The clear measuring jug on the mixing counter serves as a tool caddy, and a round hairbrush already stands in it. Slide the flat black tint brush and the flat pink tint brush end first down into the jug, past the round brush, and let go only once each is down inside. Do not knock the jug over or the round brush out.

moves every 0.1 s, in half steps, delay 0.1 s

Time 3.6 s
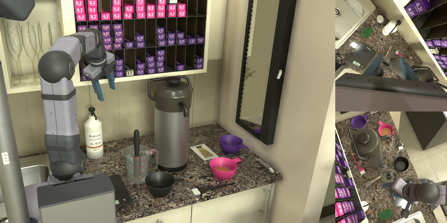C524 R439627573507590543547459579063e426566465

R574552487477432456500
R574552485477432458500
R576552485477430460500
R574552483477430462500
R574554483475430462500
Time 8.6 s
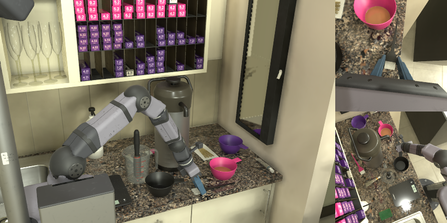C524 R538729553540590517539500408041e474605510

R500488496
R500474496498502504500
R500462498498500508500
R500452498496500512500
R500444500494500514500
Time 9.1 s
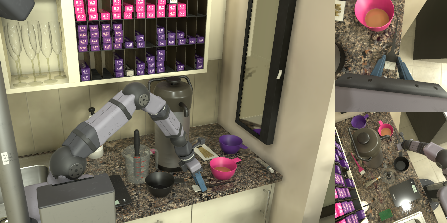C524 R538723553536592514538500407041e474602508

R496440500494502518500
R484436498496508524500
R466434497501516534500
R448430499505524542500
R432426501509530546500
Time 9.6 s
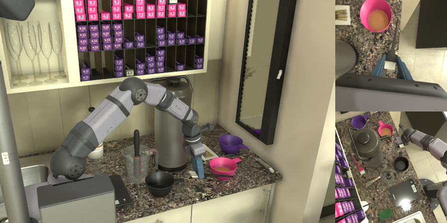C524 R533706552515598510529505404041e472596504

R422422505513534550500
R420418509513536552500
R422414511513534552500
R424412513513532552500
R424410517513532552500
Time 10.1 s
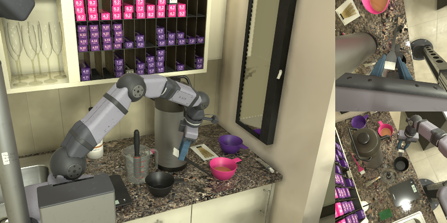C524 R512683554475594523492522403041e471591498

R424410519513532552500
R424410521513532552500
R424412523513532552500
R422418525513532554500
R422424527513532556500
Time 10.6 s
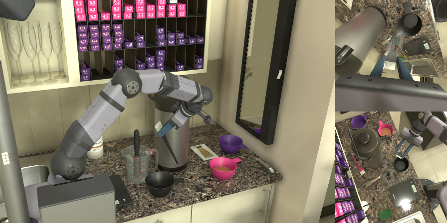C524 R492658560445570545454520414041e469585491

R426440527513530554500
R434462525511526550500
R452482517507518538500
R474494510502510522500
R490500504500504510500
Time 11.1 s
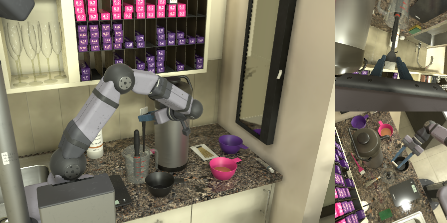C524 R475647566435539565430501429041e464580487

hold
hold
hold
R500502500
R500508500500500498500
R502524502502500498500
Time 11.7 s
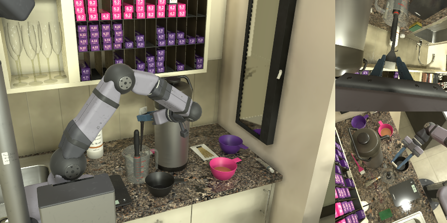C524 R474647566434538565429500429041e464581487

R502540502502500496500
R502556502502500498500
R502568500
R504576498502500500500
R504578498502500500500
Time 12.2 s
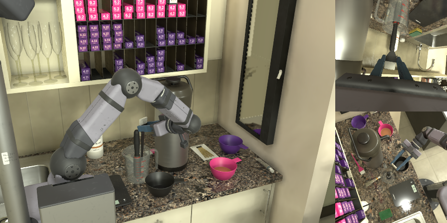C524 R474661566435538566430502429041e469585490

R502578498502500502500
R502576500
R504566500502500500500
R502556500502500500500
R500542498
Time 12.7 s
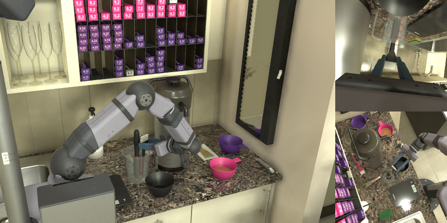C524 R475681566434535566430503429041e478596495

R500530500
R500516500500500500500
R500506500
hold
hold
R500500500500500502515
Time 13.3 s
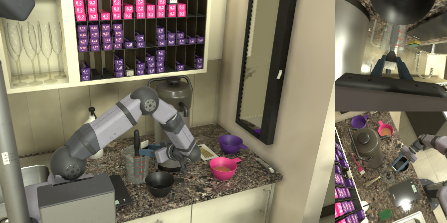C524 R475686566434535566430503429041e481601496

hold
hold
hold
hold
hold
R502498498500500498500
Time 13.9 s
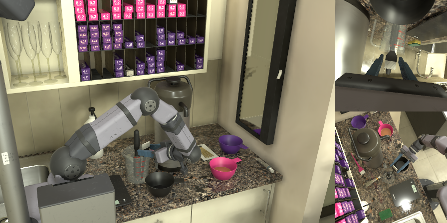C524 R475686566434534566430502429056e482601496

R508496494
R518486484500500498500
R526472474498498496500
R522450472492496486500
R510432478484492474500
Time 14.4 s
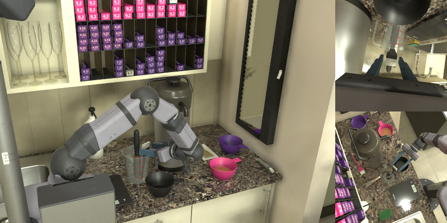C524 R479683563434536566430503428056e481599493

R486420496481490460500
R460422511479486452500
R440436529483484446500
R427456543487482444500
R423480557491480444500
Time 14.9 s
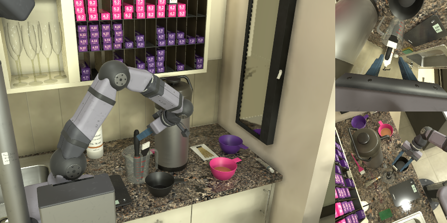C524 R473664563448568552442516420056e457577488

R427502567493480446500
R437522575495478446500
R449536581497474444500
R463552587499472446500
R479562588499474448500
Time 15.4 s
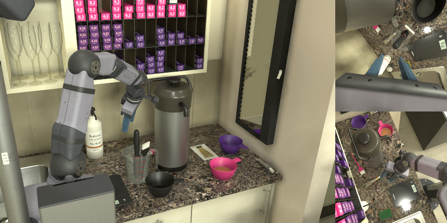C524 R455666581482590539474534410056e438571490

R497570586497474448500
R509574584495474448500
R523576582495474450500
R537578581495474450500
R549582577493476452500
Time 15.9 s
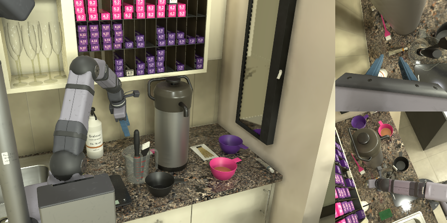C524 R453684604517592536515534407056e433582512

R557582573493478452500
R567582571493478452500
R571578567493478454500
R573570559493482458500
R565558549493486464500
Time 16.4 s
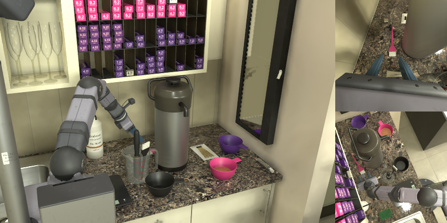C524 R467705625546580538547514413056e431608533

R548540529494490474500
R528520510
R516506500500500496500
hold
hold
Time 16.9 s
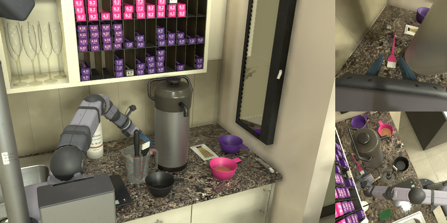C524 R476714633557572540556502417056e431624539

hold
hold
hold
hold
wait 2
R502504500
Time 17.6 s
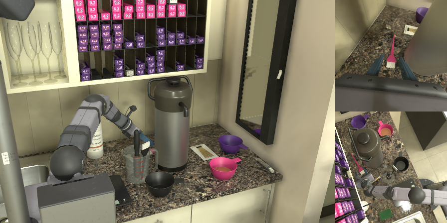C524 R477714633557572540555502417056e432624539

R506512500
R512528504498500502500
R518542506496500502500
R522550508496500502500
R520548506498500502500
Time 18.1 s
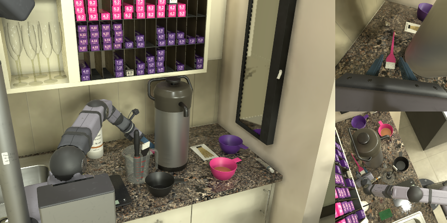C524 R480721634557573538555501417056e433630540

R512538504
R504526502500500502500
R500514502
R500506502500500500500
hold
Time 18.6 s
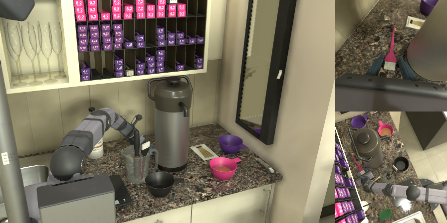C524 R482728634556574537555501416056e435641540

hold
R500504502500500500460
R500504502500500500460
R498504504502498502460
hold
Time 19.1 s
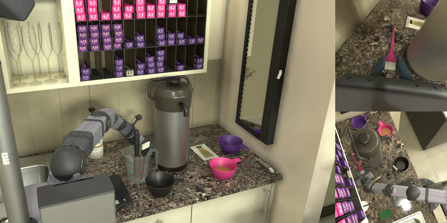C524 R482728634556574537555500416041e435642540

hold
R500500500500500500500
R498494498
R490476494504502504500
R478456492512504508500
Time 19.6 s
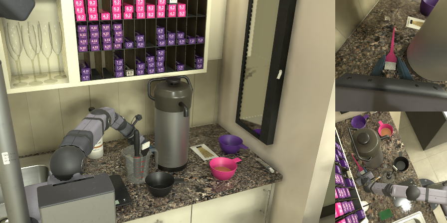C524 R482728634556574538555501417041e435640540

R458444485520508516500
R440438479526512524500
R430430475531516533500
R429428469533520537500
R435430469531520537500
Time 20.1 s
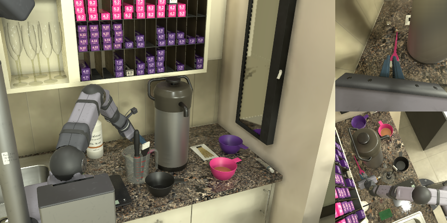C524 R468711629544574550543531415000e432613535

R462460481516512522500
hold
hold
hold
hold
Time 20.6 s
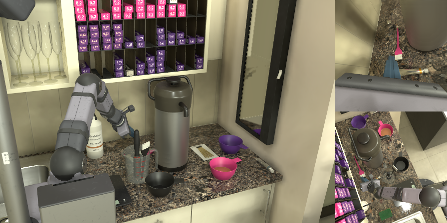C524 R461704626538575554532545416000e430601529

R502502500498500498540
R506510504496498496540
R516526508488492492540
R526540512480488486528
R532550515476488484500
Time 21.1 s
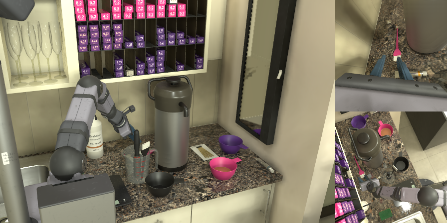C524 R463707627540576551537538415056e431604531

R534556517474486482500
R534554517472484480500
R534552517472484480500
R530550515476486482500
R526544512482490486500
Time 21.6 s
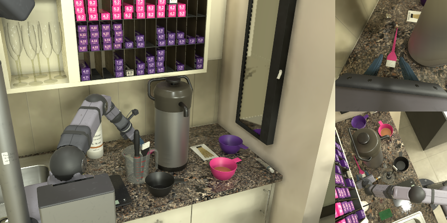C524 R472722631548580537552509415061e433624538

R516534508490494492500
R506526502496496496500
R502514502
R500506502
hold
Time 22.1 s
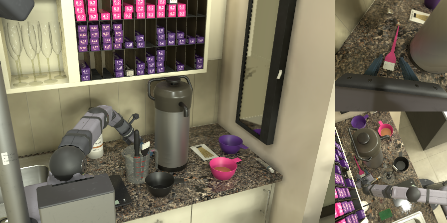C524 R475729632551579534556500417061e433638540

hold
R500506502500500500460
R500506502500500500460
R502506500500500502460
R502506500500500502490
R500504498500500500490
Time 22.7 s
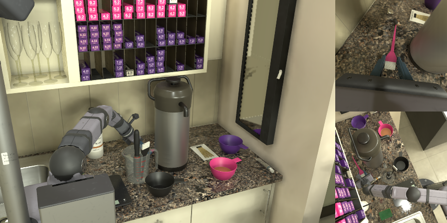C524 R475729633551579534556500417041e433638540

R500498498500500500490
R494484496504502504500
R482468496510506510500
R460450493518514522500
R438440489527526538500
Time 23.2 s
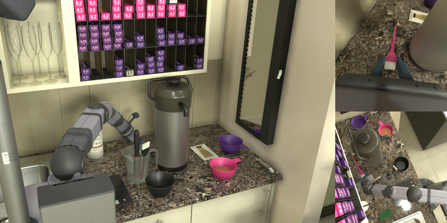C524 R473725632549580536554504416041e433632540

R426432483535536551500
R426428475535542553500
R430422471533548553500
R437418469531552555500
R445416465529554553500
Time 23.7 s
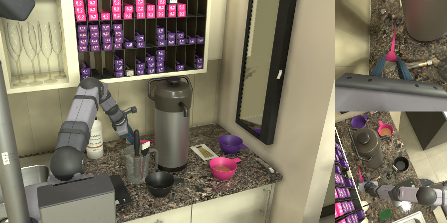C524 R455707627528583548513546412041e431603530

R451416463527558550500
R457416461525560548500
R465420461523558544500
R473424460521558542500
R477426458519560540500
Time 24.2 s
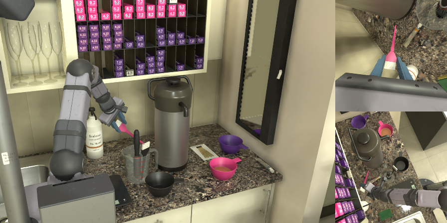C524 R443684617519580557446557438041e428583514

R483428456519560538500
R487430454519560536500
R493434452519564534500
R497436450519566532500
R503440446520568528500
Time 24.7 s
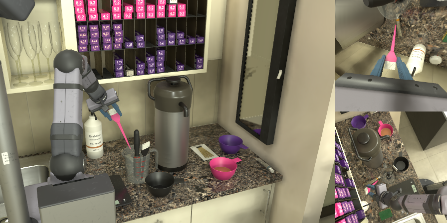C524 R439665604525576560408538490041e425572496

R509446442520570524500
R515452440522572520500
R523458436524574516500
R531466433524576508500
R537478429524576500500
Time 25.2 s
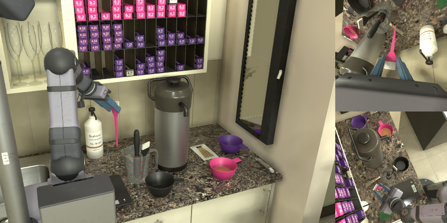C524 R442650588546572552418513555041e423568483

R541490429524570492500
R543502435520562484500
R537506451514548484500
R520506474508526490500
R508504490504510496500
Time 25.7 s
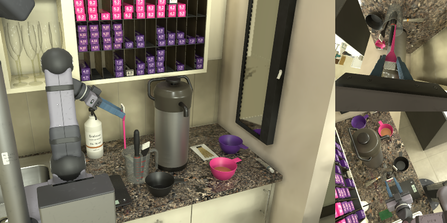C524 R453647571576558529463501593041e419569486

hold
R500500498
hold
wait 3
R500500502
hold
